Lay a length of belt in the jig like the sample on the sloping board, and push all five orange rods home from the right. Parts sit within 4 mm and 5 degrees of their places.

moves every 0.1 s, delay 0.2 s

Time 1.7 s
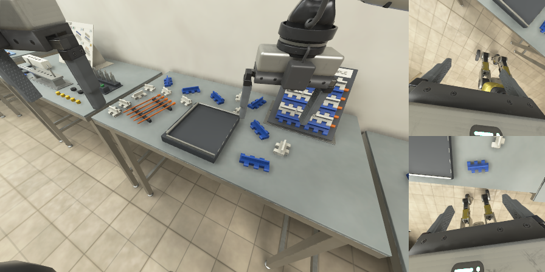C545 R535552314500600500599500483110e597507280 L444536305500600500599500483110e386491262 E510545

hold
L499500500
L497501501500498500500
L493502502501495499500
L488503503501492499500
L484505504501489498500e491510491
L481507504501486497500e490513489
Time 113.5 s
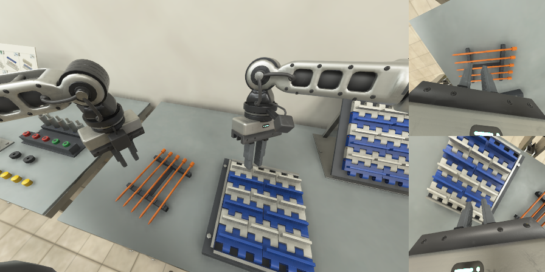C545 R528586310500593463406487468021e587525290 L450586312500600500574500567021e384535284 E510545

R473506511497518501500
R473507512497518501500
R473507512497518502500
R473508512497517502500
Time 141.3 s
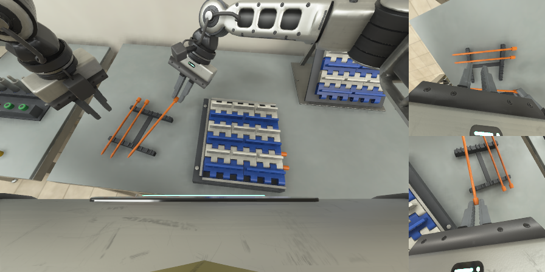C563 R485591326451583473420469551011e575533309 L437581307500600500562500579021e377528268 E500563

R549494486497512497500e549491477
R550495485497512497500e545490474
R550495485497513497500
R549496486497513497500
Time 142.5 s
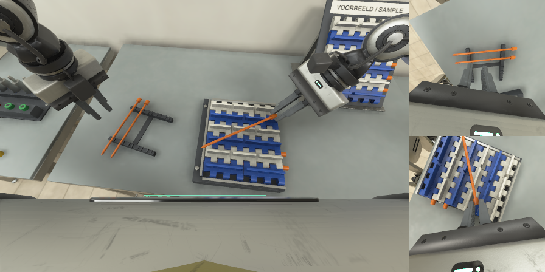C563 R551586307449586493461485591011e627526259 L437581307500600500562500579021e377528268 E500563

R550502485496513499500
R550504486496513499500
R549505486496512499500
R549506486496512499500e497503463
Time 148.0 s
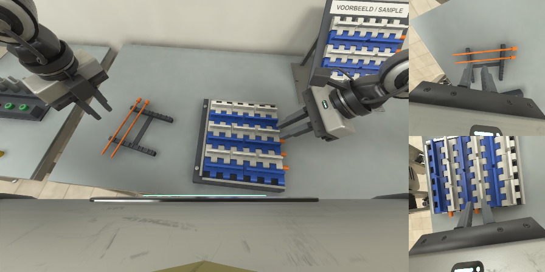C563 R544588300452588501495496600021e627526258 L437581307500600500562500579021e377528268 E500563

R458495517505483499500
R457497517506483499500
R456498517506483500500e466494546
R457499517505484501500
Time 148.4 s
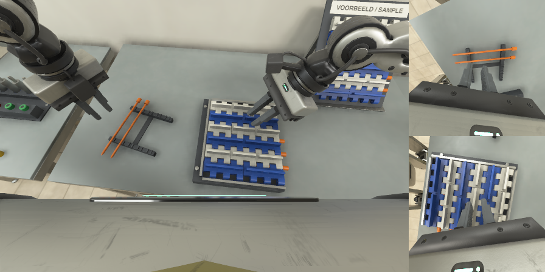C563 R525586308455589496469488594021e615524282 L437581307500600500562500579021e377529268 E500563

R457500517505484501500
R456501517506483501500
R456501517506483501500
R456502517506483502500
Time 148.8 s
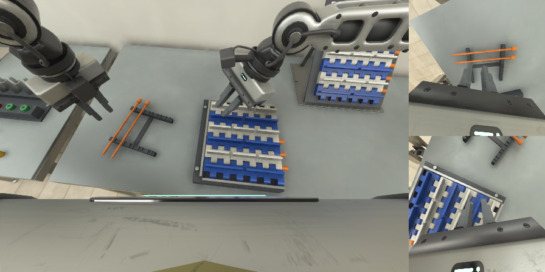C563 R506587315456589492446481582021e598524299 L437582307500600500562500579021e377529268 E500563

R456504517505483502500
R455505518505483502500
R454506518505484503500
R454507518506484503500
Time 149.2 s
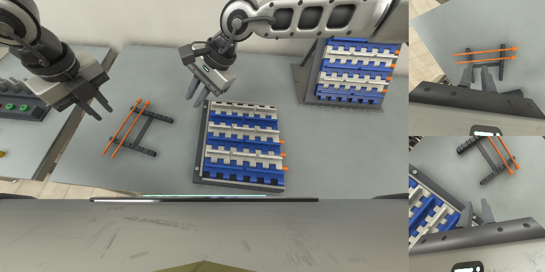C563 R486588323456589486427474563021e578528308 L437582307500600500562500579021e377529268 E500563

R455510518505484503500
R456513518504485504500
R459515517504486504500
R467516513504489502500
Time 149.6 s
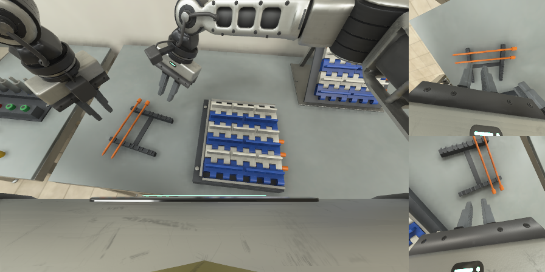C563 R466592331456588481416466542021e555535311 L437582307500600500562500579021e377529268 E500563

R477516509502494501500
R487513506501497501500
R495508504
R499504502
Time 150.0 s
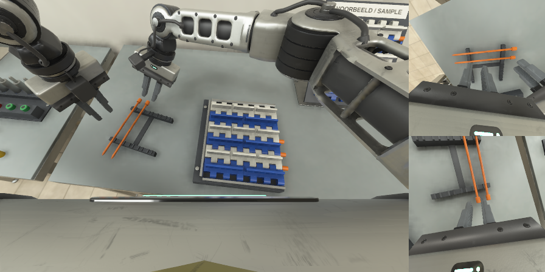C563 R454599335456587478412463530021e539540309 L437582307500600500562500579021e377529268 E500563

hold
hold
R499505501501501500500
R498510502
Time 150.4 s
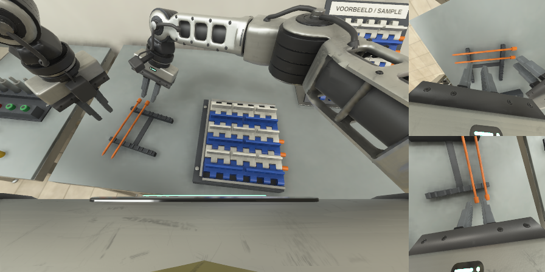C563 R454600335456587479412463530021e538541308 L437582307500600500562500579021e377529268 E500563

R497511501
R497510501
R497508501
R497505501
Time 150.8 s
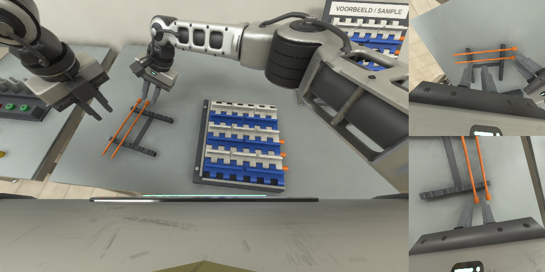C563 R453604336456587480412463530021e536543307 L437582307500600500562500579021e377529268 E500563

hold
R500501500
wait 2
R500500500500500500488
hold
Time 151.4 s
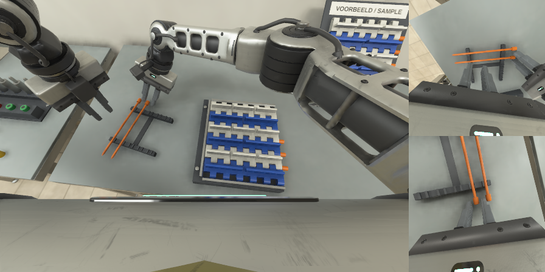C563 R452606336456587480412463530021e535544307 L437582307500600500562500579021e377529268 E500563

hold
hold
R500499500
R500493500500500500497
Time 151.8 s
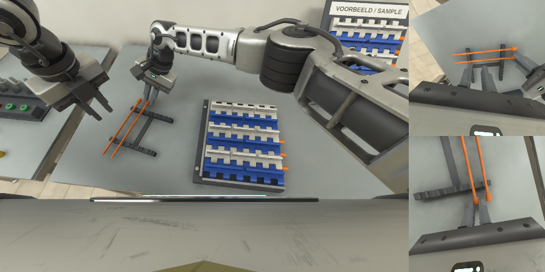C563 R452606336456587480412463530011e535544307 L437582307500600500562500579021e377529268 E500563

R502486500500501500500
R513479498500503500500
R525474495499506499500
R538475492499509497500
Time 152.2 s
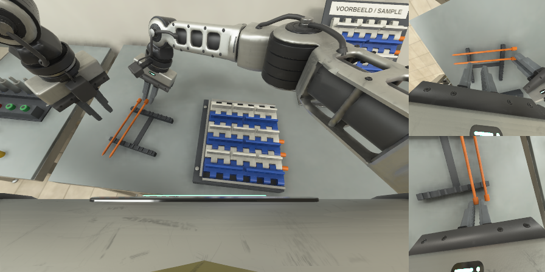C563 R453602336455587480413463531011e540540309 L437582307500600500562500579021e377529268 E500563

R546479489498511497500
R550484488498512497500
R551488488498513497500
R552491488497513497500
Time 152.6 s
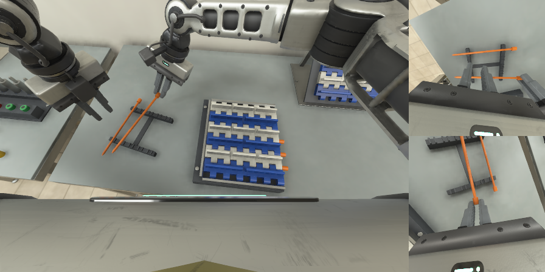C563 R471591332456589486417466544011e563532311 L437582307500600500562500579021e377529268 E500563

R553493488497513497500e550485487
R553494488497513496500
R553495488497512497500
R553496488497512497500
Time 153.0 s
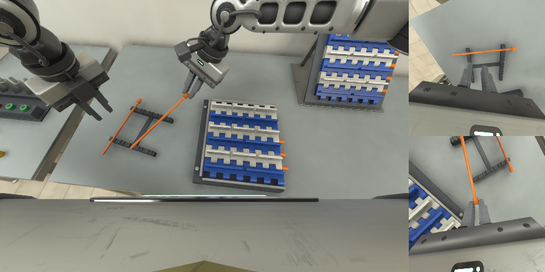C563 R493587327458590492427471561011e586525305 L437581307500600500562500579021e377529268 E500563

R553497488496513497500
R553498488496513497500
R553499488496513497500
R553499488497513498500
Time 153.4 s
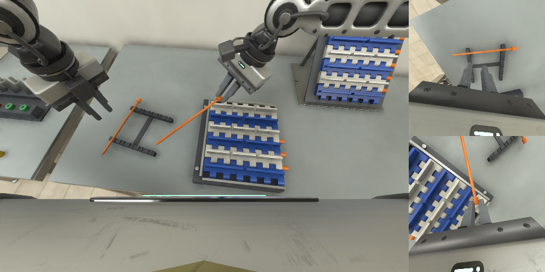C563 R517585321460592496439477576011e606523292 L437581307500600500562500579021e377529268 E500563

R553500488497513498500
R553501488496513498500
R553501488496512498500
R552502487496512498500
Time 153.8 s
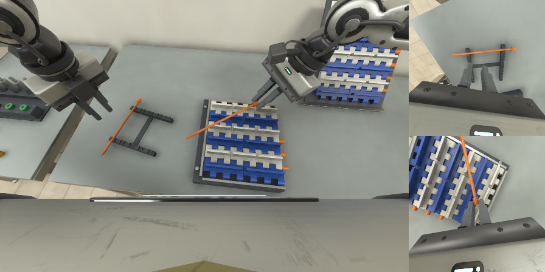C563 R540585316462593499455482588011e621524273 L437581307500600500562500579021e377529268 E500563

R552503487496513498500
R553504488496513498500
R553505488496513499500
R552506488496513499500
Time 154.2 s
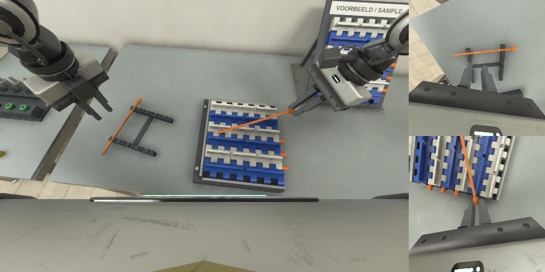C563 R564586310465593501473489596011e629526251 L437581307500600500562500579021e377529268 E500563

R551507488496513499500
R551509488496512499500e499506467
R551512488496512499500e498507472
R547516489497512500500e498504478
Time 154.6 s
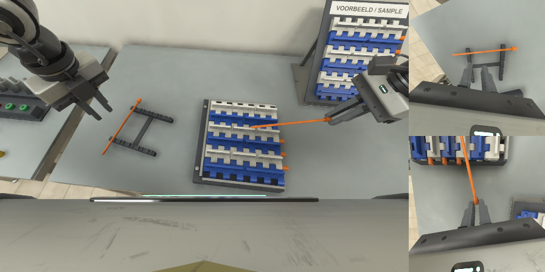C563 R587588305466594503493494600011e630528235 L437581307500600500562500579021e377529268 E500563

R541519490497510500500e498502485
R527521493498506500500
R514520497499503499500
R505514499
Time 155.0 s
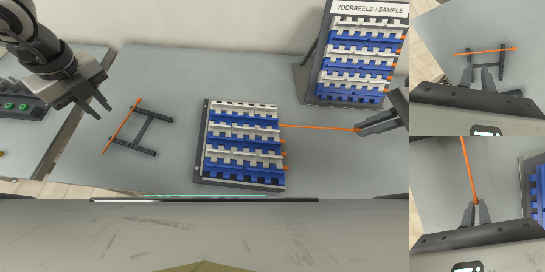C563 R606595300466594504509499600011e629529228 L437581307500600500562500579021e377528268 E500563

R501507500
hold
hold
hold
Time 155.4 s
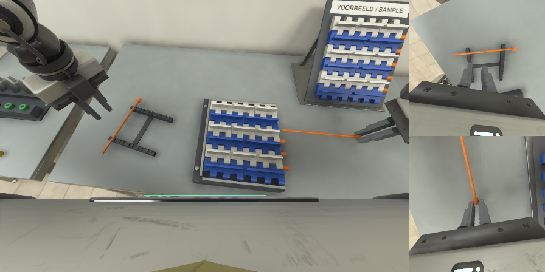C563 R609601300467594504510500599011e630528229 L437581307500600500562500579021e377528268 E500563

R498500501
R496500502500501501500
R494500502
R492500501
R491500501
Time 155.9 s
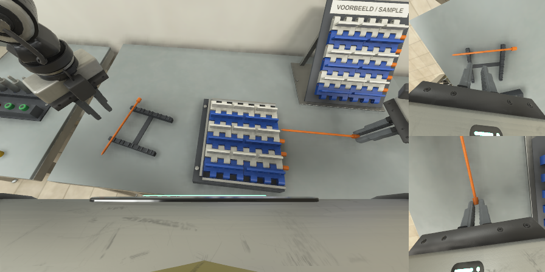C563 R608601300466594504511500599011e630528229 L437581307500600500562500579021e377528268 E500563

R490500501
R488500501
R486500501
R482500502
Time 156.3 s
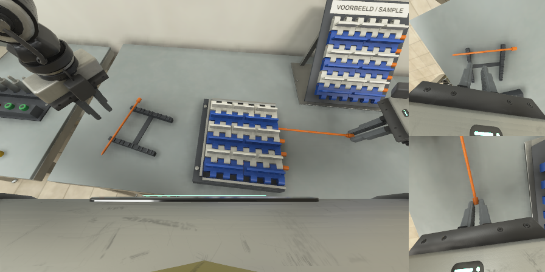C563 R603601301466594504511500599011e630528230 L437581307500600500562500579021e377528268 E500563

R476500503
R468500504
R462500504
R458500504
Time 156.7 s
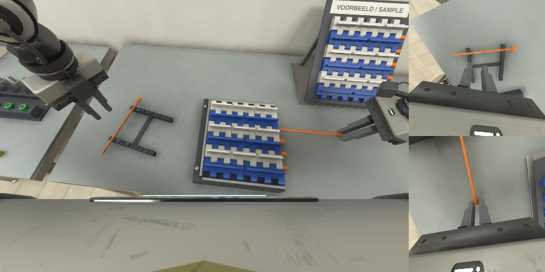C563 R594601302466594504511500599011e630528234 L437581307500600500562500579021e377528268 E500563

R457500505
R458499505
R460499505
R465499504
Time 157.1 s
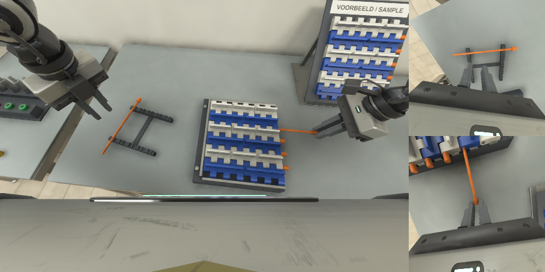C563 R575601304466594504511500599011e630528244 L437581307500600500562500579021e377528268 E500563

R470500503e496497526
R477500502e496497521
R484500502e496498516
R490500501
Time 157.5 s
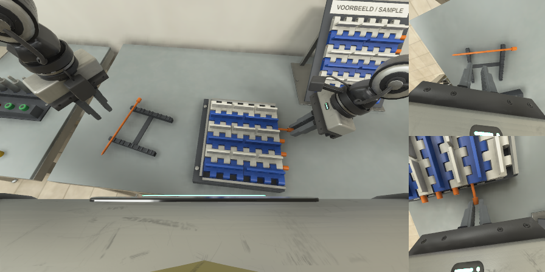C563 R561601305466594504511500599011e628528256 L437581307500600500562500579021e377529268 E500563

R493499501
hold
R499500500
hold
